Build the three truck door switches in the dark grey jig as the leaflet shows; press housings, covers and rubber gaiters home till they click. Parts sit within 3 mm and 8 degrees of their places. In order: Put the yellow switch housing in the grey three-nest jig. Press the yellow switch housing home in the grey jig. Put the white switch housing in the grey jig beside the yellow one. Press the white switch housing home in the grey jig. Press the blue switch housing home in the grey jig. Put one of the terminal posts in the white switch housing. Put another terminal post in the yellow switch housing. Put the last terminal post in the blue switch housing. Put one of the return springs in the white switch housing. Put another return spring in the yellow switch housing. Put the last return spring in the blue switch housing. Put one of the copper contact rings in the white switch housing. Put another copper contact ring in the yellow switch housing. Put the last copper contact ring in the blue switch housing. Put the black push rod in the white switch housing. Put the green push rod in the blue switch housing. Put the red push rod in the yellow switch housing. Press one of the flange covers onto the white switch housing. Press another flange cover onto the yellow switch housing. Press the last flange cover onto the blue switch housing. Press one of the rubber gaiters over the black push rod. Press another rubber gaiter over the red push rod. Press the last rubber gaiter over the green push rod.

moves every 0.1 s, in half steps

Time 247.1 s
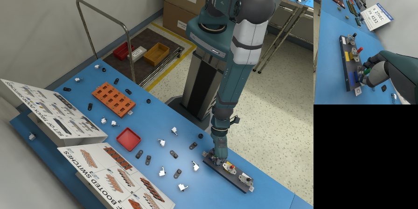C558 R570705310496600495503496400015t515532624i524562625m506562624e569571372

Rt500499500i500501500m501500500
Rt500497500i500502500m500502500
Rt500496500i500504500m500504500
Rt500495500i500506500m500506500
Rm500506500
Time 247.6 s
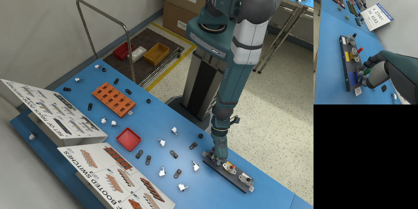C558 R570705310496600495503495400026t514526624i524567625m506568625e569571372

Rt501497500m500503500
hold
R500486500i499500500
R500466500
R501450502
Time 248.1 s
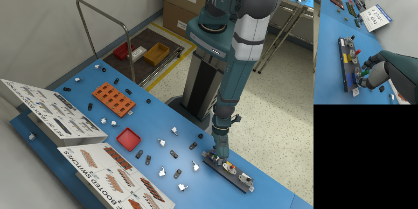C558 R570700310496600495503495400030t515524624i524569625m506569625e569569374

R501442502
R498448507
R494460519502502499500
R484482546502508496500
R473508579502512496500
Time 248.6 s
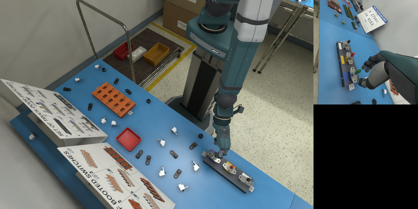C558 R568691317497600496499496400030t515524624i523569625m506569625e568558381

R465532602505514496500
R462544607506516495500
R469548587505514496500
R480546557503510498500
R488532528
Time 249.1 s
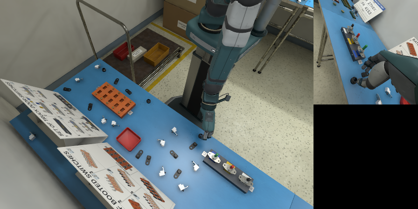C558 R561702339500600500488500401030t515524624i523569625m506569625e563561379

R494514509
hold
hold
R500522500
R500544500
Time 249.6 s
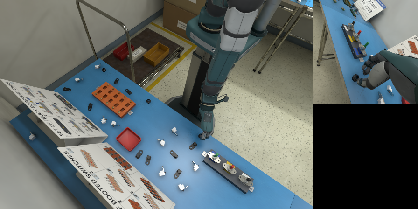C558 R561706339500600500488500401030t515524624i523569625m506569625e562564377

R498550501
R497544500
R500526500
R500510500
hold
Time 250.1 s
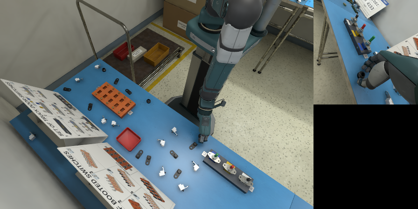C558 R561713339500600500488500401030t515524624i523569625m506569625e561573372

hold
Rt500504500i500495500m500496500
hold
Rt500504500i500495500m500496500
Rt500503500i500495500m500496500
Rt500503500i500495500m500496500
